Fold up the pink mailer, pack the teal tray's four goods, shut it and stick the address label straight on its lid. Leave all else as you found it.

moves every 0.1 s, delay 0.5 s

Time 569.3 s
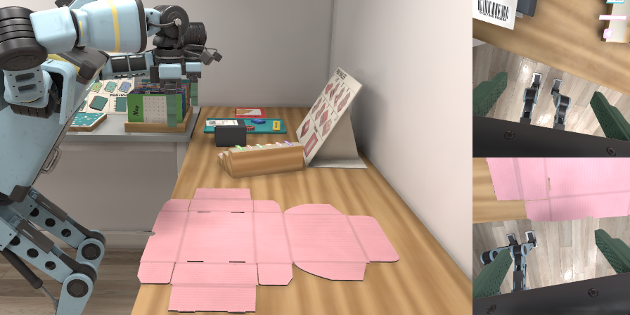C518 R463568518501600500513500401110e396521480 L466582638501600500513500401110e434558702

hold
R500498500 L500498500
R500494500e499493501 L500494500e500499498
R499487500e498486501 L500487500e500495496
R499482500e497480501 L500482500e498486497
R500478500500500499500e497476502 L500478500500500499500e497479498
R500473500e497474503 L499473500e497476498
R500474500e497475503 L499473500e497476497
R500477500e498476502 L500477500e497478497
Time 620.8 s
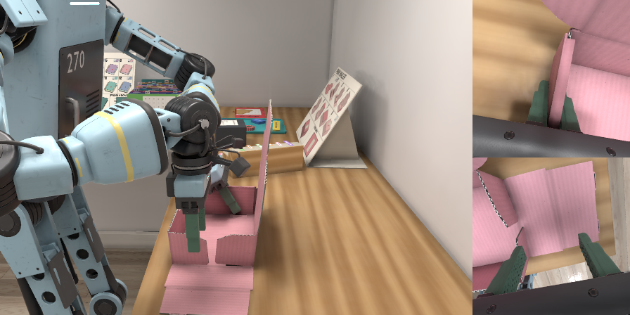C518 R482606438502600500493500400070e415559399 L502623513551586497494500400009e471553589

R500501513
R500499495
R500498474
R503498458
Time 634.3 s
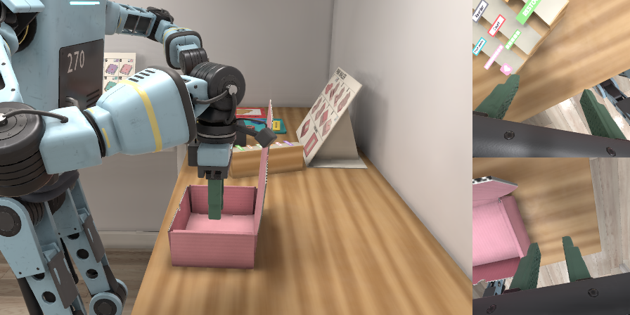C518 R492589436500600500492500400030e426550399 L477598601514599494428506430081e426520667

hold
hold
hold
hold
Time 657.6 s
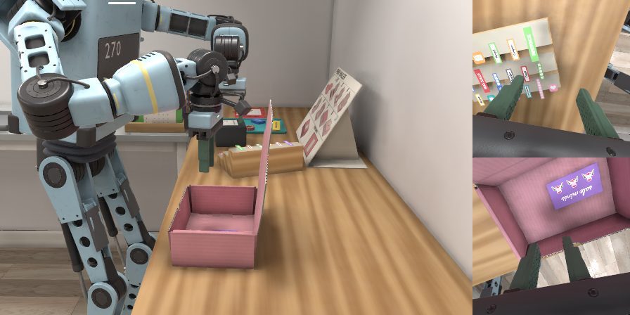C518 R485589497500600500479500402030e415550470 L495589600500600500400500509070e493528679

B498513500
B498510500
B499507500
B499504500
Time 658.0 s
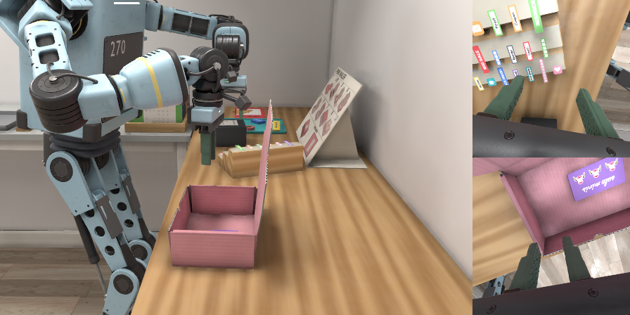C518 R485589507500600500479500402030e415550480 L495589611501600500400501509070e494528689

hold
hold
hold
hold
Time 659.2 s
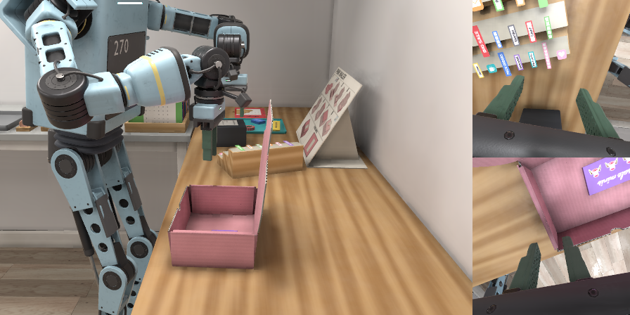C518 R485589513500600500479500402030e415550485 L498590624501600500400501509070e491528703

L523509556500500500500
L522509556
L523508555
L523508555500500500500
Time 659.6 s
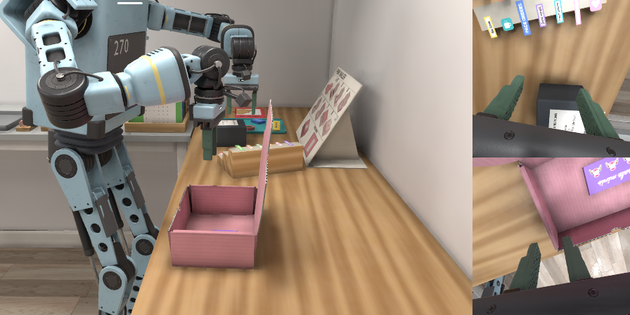C518 R485589513500600500479500402030e415550486 L509594648500600500400500510070e483526722

L522508555
L522509556
L523508556e492497508
L523508555e496497504
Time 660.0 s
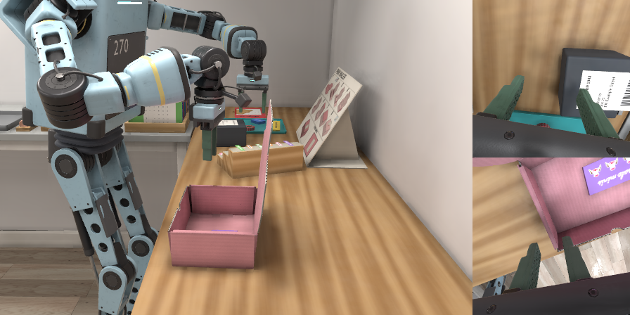C518 R485589513500600500479500402030e415550486 L519598673500600500400500510070e474525734

L523508555
L523508555500501500500
L522509555
L521508551
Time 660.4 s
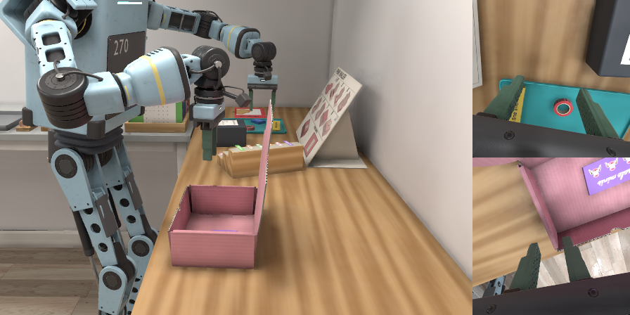C518 R485589513500600500479500402030e415550486 L529602697500600500400500510070e468524739

L520507548
L514505533
L506502514
L502500502
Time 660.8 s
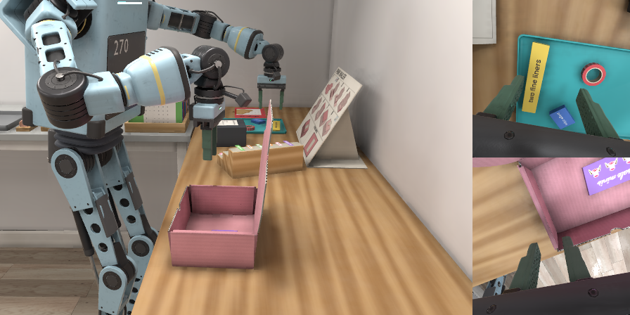C518 R485589513500600500478500402030e415550486 L540605721499600500401499511070e470526738

hold
L500501499500500499476
L499504490
L497510477
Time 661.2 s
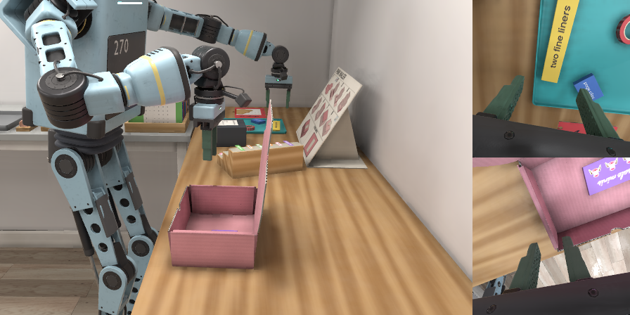C518 R486589513500600500479500402030e415550486 L547608738499600499401499511070e474529733

L495514467e500500501
L494514465
L494513466500499500500
L494514467
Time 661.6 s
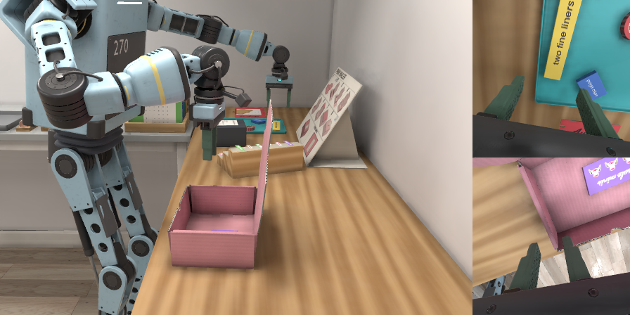C518 R485589513500600500479500402030e415550486 L547608738500600500401500511056e473529733

L495518473
L497523483
L499521492
L500516497
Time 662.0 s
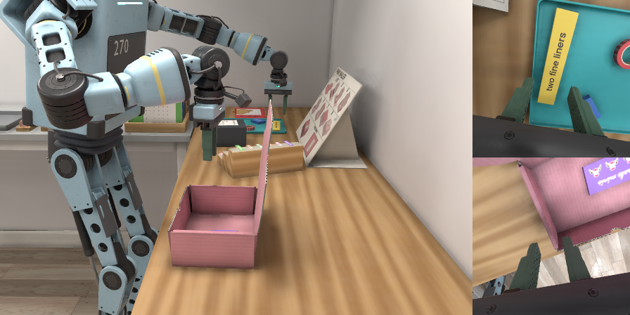C518 R485589513500600500479500402030e415550485 L545614724500600500401500511046e473530733

L500509499500500500500
hold
hold
hold
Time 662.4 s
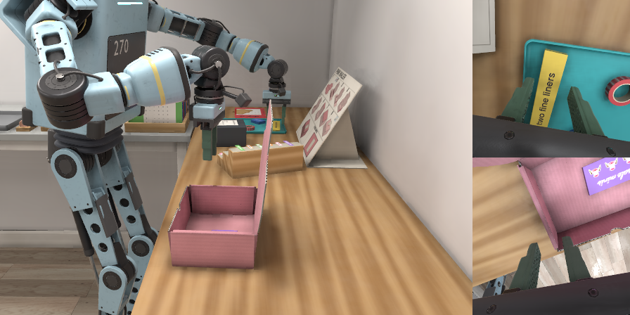C518 R485589513500600500479500402030e415550485 L543622714500600500400500510046e475534730

hold
hold
L500500499
hold
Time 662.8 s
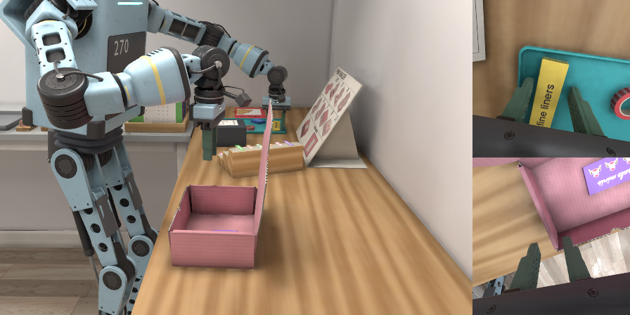C518 R485589513500600500479500402030e415550485 L543626714500600500400500510046e475536729

hold
L501500500500500500460
L501500500500500500460
L500500499500500500460
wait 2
L500500501
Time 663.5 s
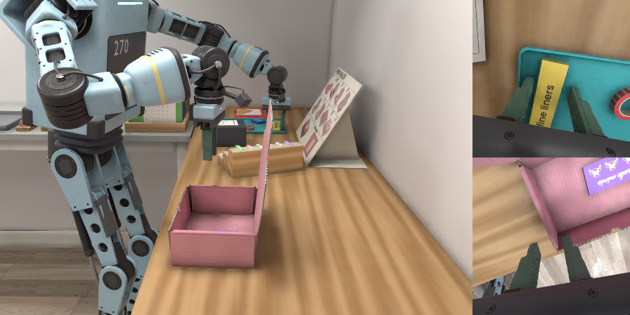C518 R485589513500600500479500402030e415550485 L543626714500600500400500510041e475536729

hold
hold
L500498500
L500487500
L500472500
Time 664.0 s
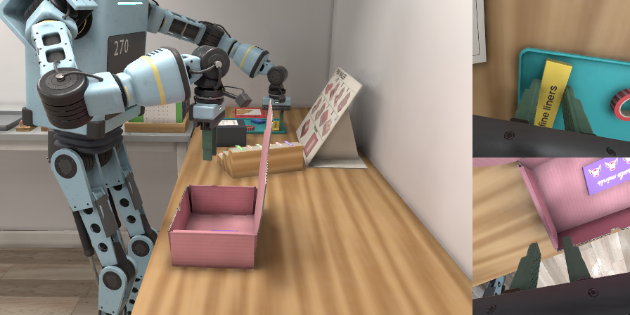C518 R485589513500600500479500402030e415550485 L543626713500600500400500510028e475536729

L499455499e494476514
L498444496e493472515
L494443486
L488452472
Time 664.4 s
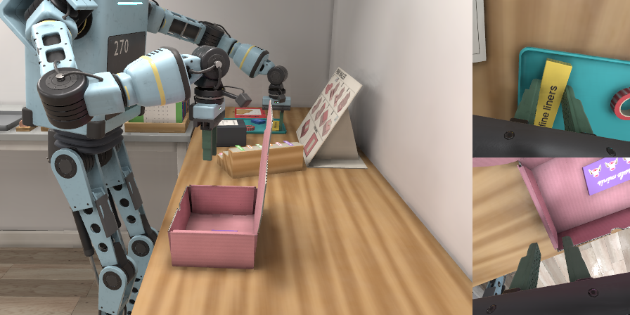C518 R485589513500600500479500402030e415550485 L543625713500600500400500510028e475535730

L483469457500500501500
L478485447
L476494441
L476497440e512499489
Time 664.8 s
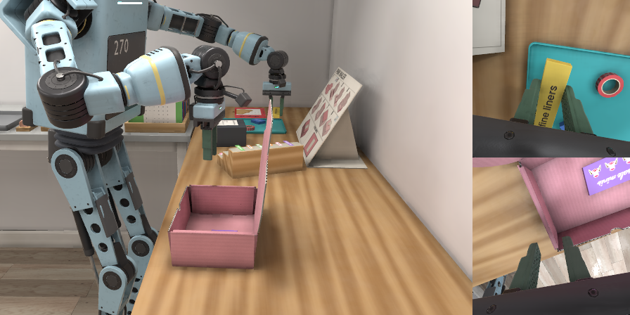C518 R486589513500600500478500402030e415550486 L542604712501600500400501510028e472524736

L476499441
L475499441500499501500
L475498441
L476498442
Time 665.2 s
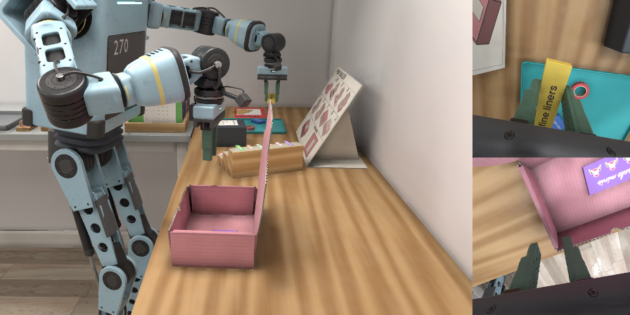C518 R485589513500600500479500402030e415550486 L534593693500600500400500510028e472522736

L476499442e521503469
L476499442500500500500e522502464
L476498441
L476498441
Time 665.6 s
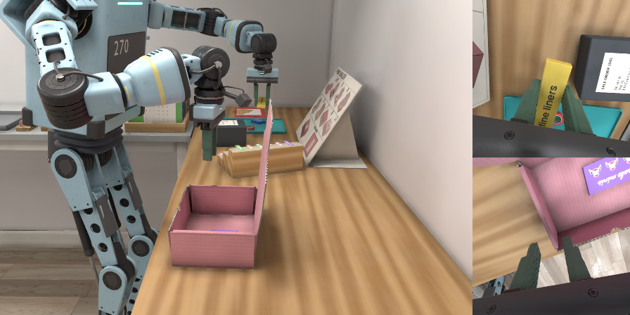C518 R485589513500600500479500402030e415550485 L523592667500600500400500509028e480523728

L476498442
L476498442
L476499442500499500500e512503447
L476499441
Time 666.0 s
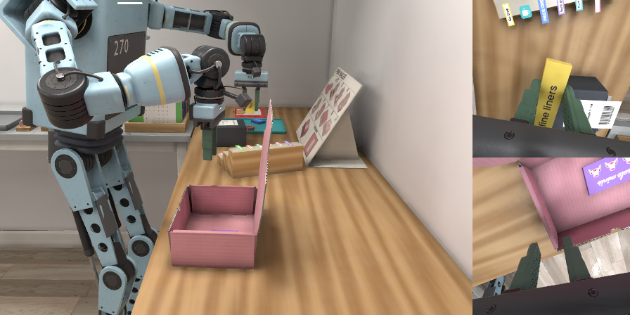C518 R485589513500600500479500402030e415550486 L512591642500600500400500509028e489525712

L476498441
L476498442
L476498442499500499500
L478499445
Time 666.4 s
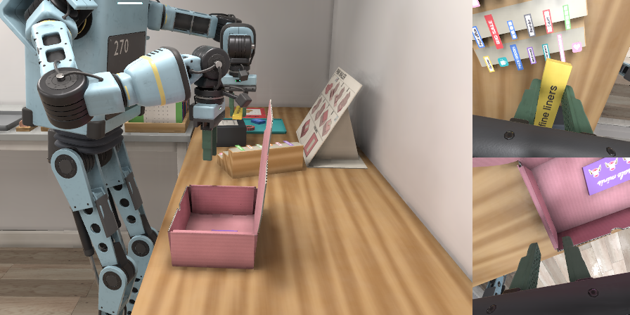C518 R485589513500600500479500402030e415550486 L500590616500600500400500508028e495528690

L486499466e494498466
L495500489
hold
L501500502
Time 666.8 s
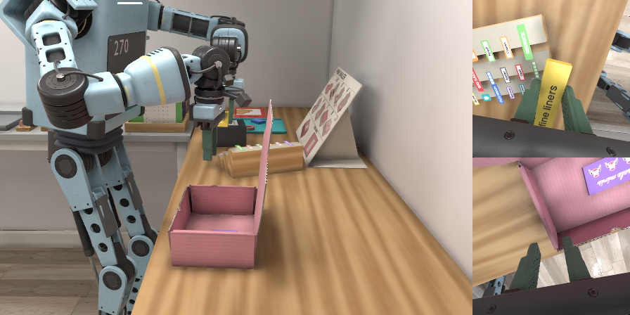C518 R485589513500600500479500402030e415550486 L489590591499600501400499508028e494530665

hold
hold
B500499500
B500497500
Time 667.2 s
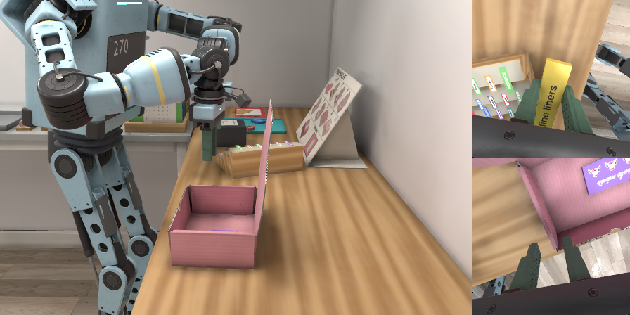C518 R485589513500600500479500402030e415550485 L484589579500600500400500508028e493529656

L500500500 B501493500
B502490500
B502487500
B503483500
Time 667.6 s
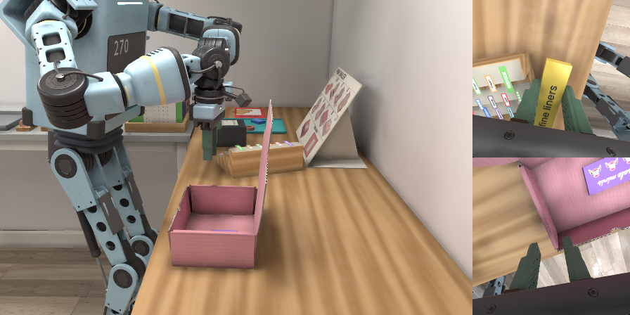C518 R485589513500600500479500402030e415550485 L484589579500600500400500508028e493529656

B503480500
B504477501
B504475501
B504473500
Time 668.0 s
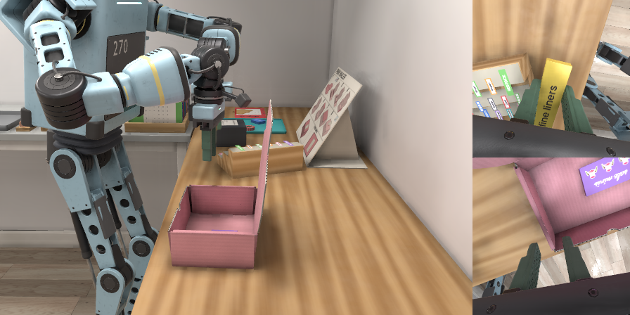C518 R485589510500600500479500402030e415550481 L484589576500600500400500508028e492529652

B505470500
B505468500
B506466501
B506464501
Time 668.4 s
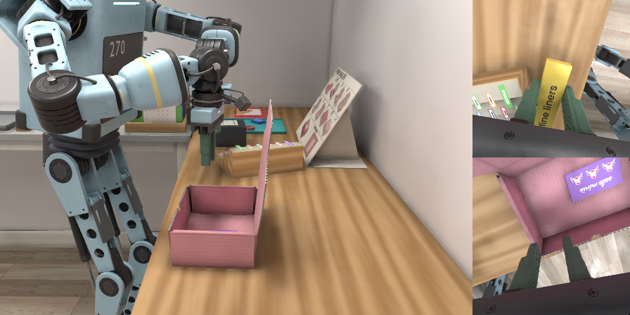C518 R485589501500600500479500402030e415550472 L483589567500600500400500507028e492529642

B506463500
B506462500
B506462501
B506461501
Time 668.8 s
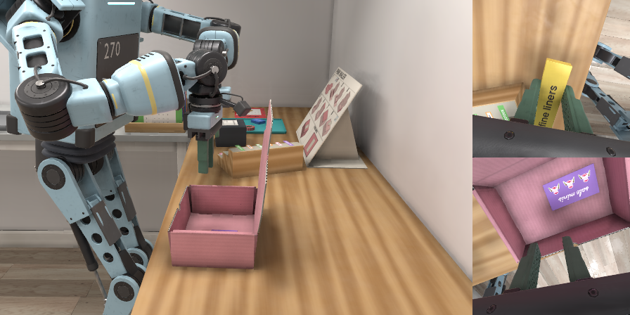C518 R484589488500600500479500402030e414550458 L483589553500600500400500507028e491529629

B506461500
B506461500
B506462500
B506463501
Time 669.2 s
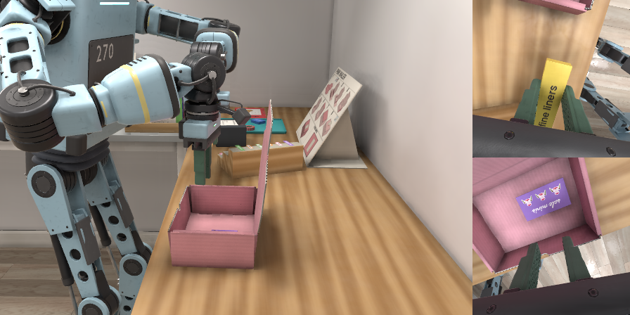C518 R484589471500600500479500402030e413550441 L482589537500600500400500507028e490529612

B506464501
B506465501
B505467500
B505469500
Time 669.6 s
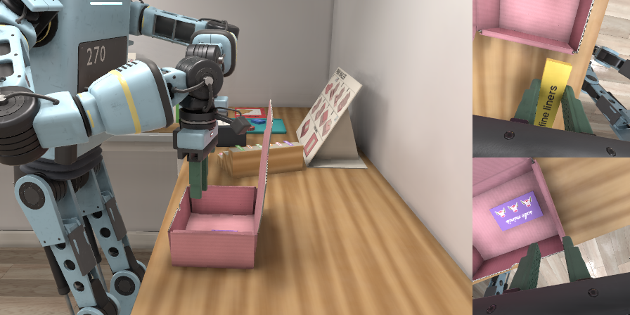C518 R483589454500600500479500402030e413550424 L481589520500600500400500507028e489529595

B505471500
B504473500
B504475500
B504478501
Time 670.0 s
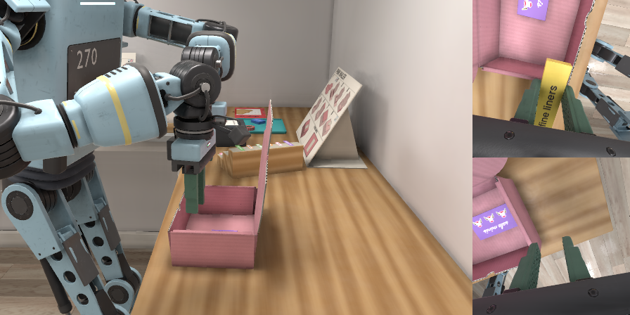C518 R482589438500600500479500402030e412550408 L480589504500600500400500507028e488529579

B503482501
B502485500
B502488500
B501492500
